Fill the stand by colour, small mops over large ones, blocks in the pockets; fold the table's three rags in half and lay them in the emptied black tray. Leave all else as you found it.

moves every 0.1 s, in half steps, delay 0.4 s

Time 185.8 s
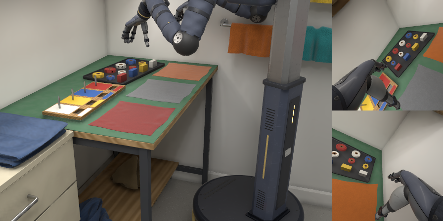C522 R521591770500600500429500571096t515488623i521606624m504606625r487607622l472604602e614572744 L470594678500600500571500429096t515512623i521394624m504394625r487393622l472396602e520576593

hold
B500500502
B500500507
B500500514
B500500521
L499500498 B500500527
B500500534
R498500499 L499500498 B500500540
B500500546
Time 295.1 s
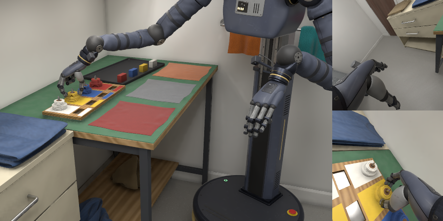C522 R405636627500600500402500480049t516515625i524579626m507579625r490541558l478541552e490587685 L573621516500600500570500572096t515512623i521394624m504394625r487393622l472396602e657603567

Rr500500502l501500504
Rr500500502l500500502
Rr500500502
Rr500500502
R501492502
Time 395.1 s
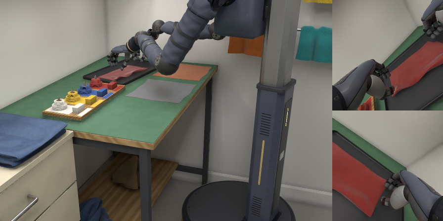C522 R462637767493600503413492548029t515525624i521569625m504569625r487569622l472571610e563590731 L442631712472595514578531446029t515475624i521431625m504431625r488431622l473428609e503601616

Rt515504501i501511501m500505502r500501500
Rt539525492i502536497m500526504r500512502l499505500
Rt550544477i504555486m500558495r498533501l496515498
Rt535558461i505558473m500570479r496560487l491536489
Rt501557457i503534479m501548479r496559475l490542480
Rt491536471l493533479
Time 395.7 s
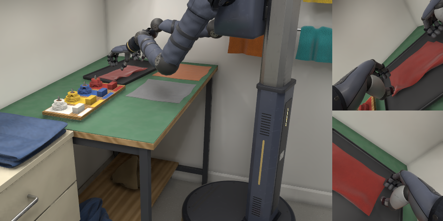C522 R462637768496600502414496550030t518525624i521572626m504570626r487569622l472571610e562589732 L442631712472595514578531446029t515475624i521431625m504431625r488431622l473428609e503601616

Ri501505495m500509492r500510492l498510492
Rt494503500i501500501m500496503r500499502l500501498
Rt494494509i502490509m500449520r501474517l501490508
Rt489486516i502476518m501402499r505422511l506458514
Rt481480516i502480514m501407456r507402470l514425492
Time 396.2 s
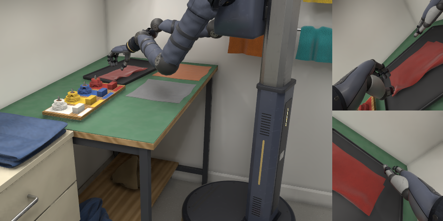C522 R462637768496600502413496550029t563598577i526638602m504646609r483639603l461617592e562589732 L442631712472595514578531446029t515475624i521431625m504431625r488431622l473428609e503601616

Rt481484510i500481510m500448442r505433443l515433459
Rt485491505i500490505r502477451l515468455
Rt494496500i500494503l505495474
Rt499497501m500500494r500500494
R500502500t500498500m500501495r500501495l500501495
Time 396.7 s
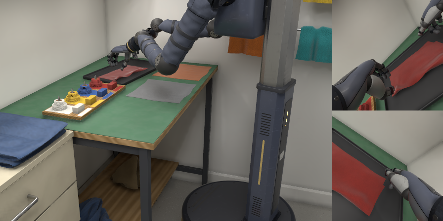C522 R462637768496600502413496550000t547589591i529620616m505552605r488559611l463569603e562589732 L442631712472595514578531446029t515475624i521431625m504431625r488431622l473428609e503601616

R500512500r500500498l500500498
R498522501r500500498l500500498
R499528502l500500499
R499528502r500501499
R498522501
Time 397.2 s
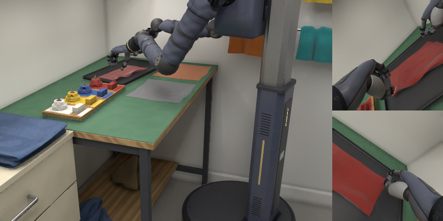C522 R462637768496600502414496550000t533579595i529610622m506540565r490537561l478537557e562589732 L442631712472595514578531446029t515475624i521431625m504431625r488431622l473428609e503601616

R500514500
R500510500
R500510500
R500510500
R500510500
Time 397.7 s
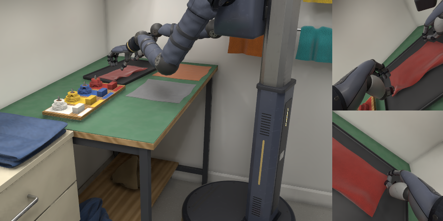C522 R462644768496600502413496550000t533578595i529610622m506540564r490538559l478537555e560588730 L442631712472595514578531446029t515475624i521431625m504431625r488431622l473428609e503601616

R504506499
R508500498
R510500497
R510500497
R510500497
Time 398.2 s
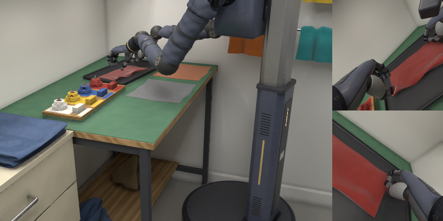C522 R462647768496600502413496550000t533578595i529610622m506540564r490538559l478537555e560588730 L442631712472595514578531446029t515475624i521431625m504431625r488431622l473428609e503601616

R508500498
R508502498
R508500498
R506500498
hold
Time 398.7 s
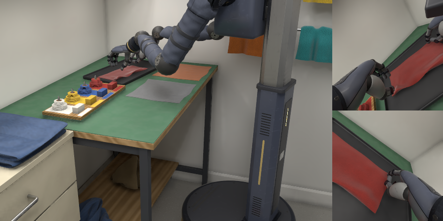C522 R464647768496600502414496550000t533578595i529610622m506540564r490538559l478537555e563591730 L442631712472595514578531446029t515475624i521431625m504431625r488431622l473428609e503601616

hold
R503500497
R509502495
R513502496
R514502498
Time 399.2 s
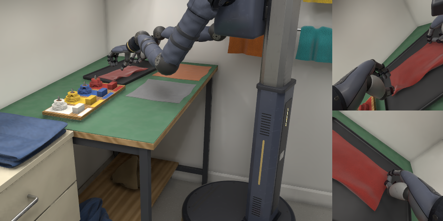C522 R465647767496600502414496550000t533578595i529610621m506540564r490538559l478537555e564592730 L442631712472595514578531446029t515475624i521431625m504431625r488431622l473428609e503601616

R512500497i499499500
R512500497i499498500
hold
Ri500499500
R499500498
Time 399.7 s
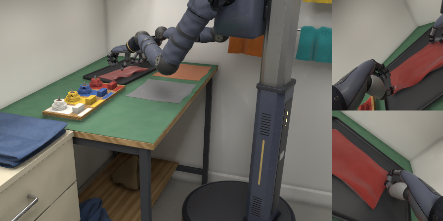C522 R468647766496600502413496550000t533578595i529611621m506540564r490538559l478537555e567593730 L442631712472595514578531446029t515475624i521431625m504431625r488431622l473428609e503601616

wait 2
R492500502
R485500506
R482500509i501500501
R482500509
R484500509
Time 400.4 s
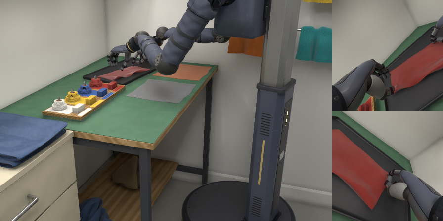C522 R469647766496600502414496550000t533578595i528609621m506540564r490538559l478537555e568594730 L442631712472595514578531446029t515475624i521431625m504431625r488431622l473428609e503601616

R483500507
R483502507
R483502507
R484502509i499500499
R486498508
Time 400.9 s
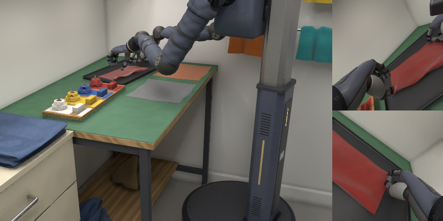C522 R464647768496600502413496550000t533578595i529610622m506540564r490538559l478537555e562590730 L442631712472595514578531446029t515475624i521431625m504431625r488431622l473428609e503601616

R491488505
R498476499
R500466485
R501466473502502501500
R500468463
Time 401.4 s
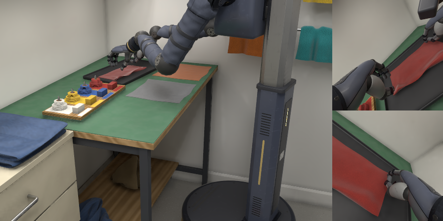C522 R460647770496600502413496550000t533578595i529609621m506540564r490538559l478537555e557586730 L442631712472595514578531446029t515475624i521431625m504431625r488431622l473428609e503601616

R501472458501502502500
R499474461501502502500
R500476463501504502500e509510493
R500480469
R500486479
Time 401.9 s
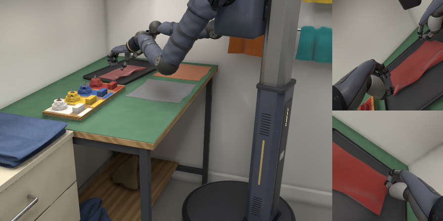C522 R460638764495600503414494551000t533578595i528610621m506540564r490538559l478537555e560589729 L442631712472595514578531446029t515475624i521431625m504431625r488431622l473428609e503601616

R499492488500500500500
hold
hold
hold
Rt500498502i500500501m500500501
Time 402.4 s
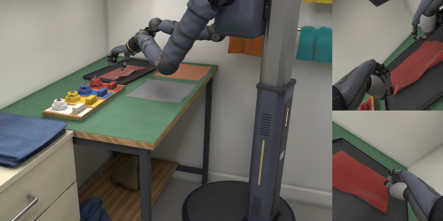C522 R460633756494600504415493553000t533578595i528610621m506540564r490538559l478537555e562592727 L442631712472595514578531446029t515475624i521431625m504431625r488431622l473428609e503601616

Rt499484516i498499502m500498512r500498505l501500501
Rt494457529i495498502m499510540r500496524l502495511
Rt489432527i494496502m499541556r497525556l500506540
Rt486429513i495497502m498564545r498557556l495540552
Rt487450500m499554520r498569533l493566534
Rr500541507l495559506
Rm500510499r500518498l497527495
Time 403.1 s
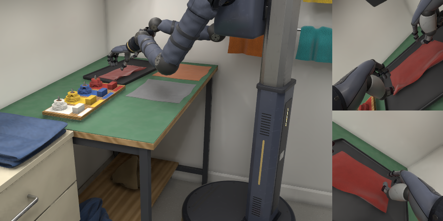C522 R460633756494600504415493553009t530551618i525609623m506542593r490533576l479533562e562592727 L442631712472595514578531446029t515475624i521431625m504431625r488431622l473428609e503601616

Rt499497499r500508498l500509496
R502502499t500510501i500492501m500492499r500494499l500493503
R503504497501498502500t500516501i500488500m500489499r500489500l500495503
R505508495i500491500m500488500r500488500l500495503
R505508495t500511500i500495498m500487500r500488500l500492503
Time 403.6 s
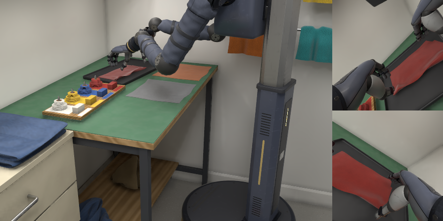C522 R460633756494600504415493553096t515489623i521604625m504605626r488602622l472600604e562592727 L442631712472595514578531446029t515475624i521431625m504431625r488431622l473428609e503601616

R505508496502498499500t500512500i500492499m500488500r500488500l500491502
R503506497t500513500i500489500m500488500r500488500l500487501
R503508497501498502500t500511500i500488500m500488500r500489500
R503506495501496502500t500498500i500497500m501500500r500497500l500497498
R505506496t500509499i500494500m500498500r500497500l500498499
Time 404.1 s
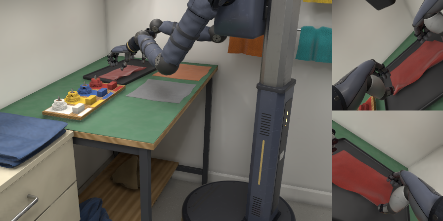C522 R461635755493600504415492551064t515509625i521589625m504586625r488585622l473587610e564593726 L442631712472595514578531446029t515475624i521431625m504431625r488431622l473428609e503601616

R505506496500498500500t500501500i500497500m500496500r500498500
R505508496501498502500t500503500i500495500m500495500l500497500
R505508496501498502500t500506499i500496499m500498499e510502507
R505508496t502522495i500488498m500496499e510498512
R503506497500498500500t500505499i500497500m500498500e508498512
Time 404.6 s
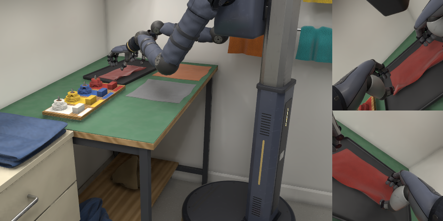C522 R462636754492600505413491549041t515520624i521577625m504577625r488576622l473578609e566595726 L442631712472595514578531446029t515475624i521431625m504431625r488431622l473428609e503601616

R503506495501496502500t499492501i500503501m500500501e507500509
R503506497e507502504
R503508497
R503510497
R501512498
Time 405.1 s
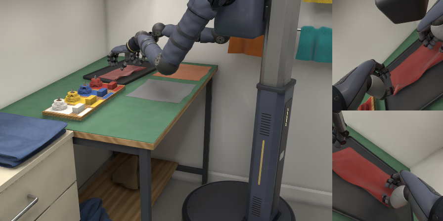C522 R463638753491599505412489547029t515528623i521571625m504573625r488575622l473576609e568595728 L442631712473595514578531446029t515475624i521431625m504431625r488431622l473428609e503601616

R499514498
R499514498
R502514499
R502512499
R500512500
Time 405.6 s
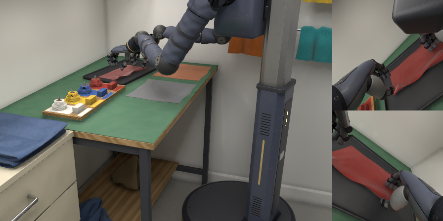C522 R463641752490599505412489547038t514520624i521574625m504574625r488575622l473576609e569595728 L442631712472595514578531446029t515475624i521431625m504431625r488431622l473428609e503601616

R500510500
hold
Rt501503500i500498500m500499500r500497500l500497500
R501504502501498502500t501511498i500494499m500497499
Rt502522495i500488497m500494498r500495500l500496500
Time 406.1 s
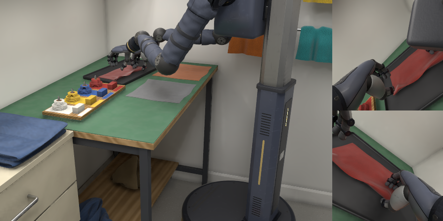C522 R463644752490599505412489547038t514520624i521574625m504574625r488575622l473576609e569596727 L442631712472595514578531446029t515475624i521431625m504431625r488431622l473428609e503601616

R500502500503500503500t504533488i500482495m500490497
Rt503526490i499485496m500491498r500494500l500494500
R502498499501500504500t503522490i499486496m500490498r500494500l500493500
R502500499502500506500i499485495m500492498r500493500l500493500
R502502499504500505500t502515493i500485495m500494499r500494500l500494500
Rt501511496i500487496m500496500r500495500l500495500
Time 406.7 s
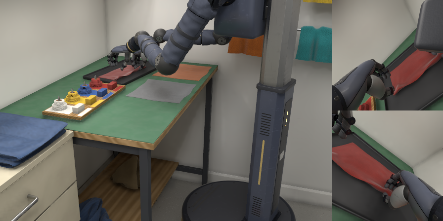C522 R463645753489599506412488546007t517542619i521561623m504567623r488570622l472572609e569596727 L442631712473595514578531446029t515475624i521431625m504431625r488431622l473428609e503601616

R500500500t500504499i500490498m500498501r500496500l500496500
Rt499499502i500492499m500499501r500496500l500496500
Rt499496502i500494499l500497500
Rt499495503i500495499m500500501r500497500l500497500
Rt500495502i500497499r500497500l500497500
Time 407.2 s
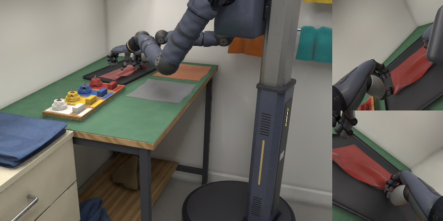C522 R463645752486599508413484546000t517549618i521561624m504558623r488560622l472562609e571597726 L442631712472595514578531446029t515475624i521431625m504431625r488431622l473428609e503601616

Rt500495502i500499500
hold
Rt500497501i500501501
Rt499490502i500507501m500506501r500508499l500509500
hold
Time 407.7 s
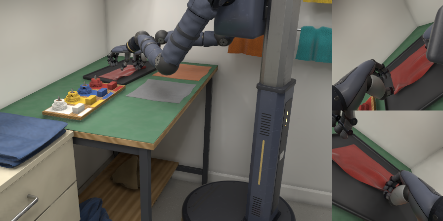C522 R463645752486599508413484546001t516541622i521556624m504558625r488555622l472556609e571597726 L442631712472595514578531446029t515475624i521431625m504431625r488431622l473428609e503601616

Rt499491501r500509500l500508500
Rt500493501i500502500l501504500
Rt500493501
Rt500499501i500497500m500497500r500498500l500497500
Rt500504501i500495500m500494500r500495500l500495500
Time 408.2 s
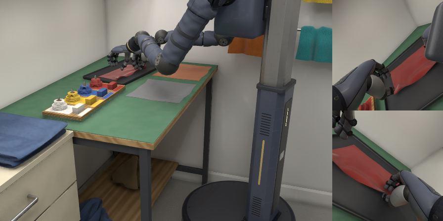C522 R463645752485599508413483546014t515534624i521563625m504563626r488561621l472564609e571597726 L442631712472595514578531446029t515475624i521431625m504431625r488431622l473428609e503601616

Rt500504500i500495500l500495500
Rt500506500i500495500m500494500r500495500l500495500
Rt500506500i500495500m500494500r500495500l500495500
Rt500505500i500494500m500494500r500495500l500495500
Rt500506500i500494500m500494500r500495500l500495500
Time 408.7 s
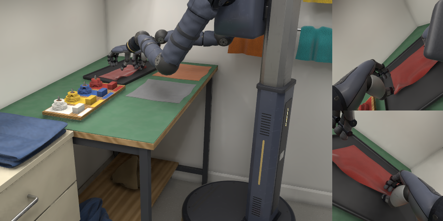C522 R463644752486599508413484546012t515533625i521560625m504560626r488561621l472562609e571597727 L442630711472595514578531446029t515475624i521431625m504431625r488431622l473428609e503601616

Rt500506499i500494499m500494499r500495500l500495500
Rt500507499i500493498m500494499r500495500l501495500
Rt501508497i499494498m501496498r500494500l501495500
Rt503525489i498485494m501493496
Rt505540478i497477489m501489493
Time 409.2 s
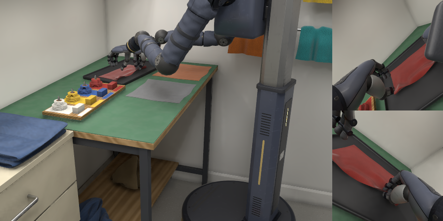C522 R463645752486599508413484546000t515539625i522554626m504552626r488553622l472554609e571597727 L442630711472595514578531446029t515475624i521431625m504431625r488431622l473428609e503601616

Rt506545472i496474486m501487492
Rt507543473
hold
hold
hold
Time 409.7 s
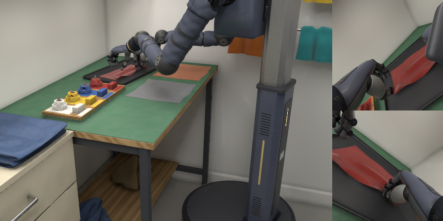C522 R463645752486599508413484546000t514542624i522552626m502548625r488547622l473549609e571597726 L442631712472595514578531446029t515475624i521431625m504431625r488431622l473428609e503601616

Rm500485492
hold
hold
hold
L509496489499498498500e492498488
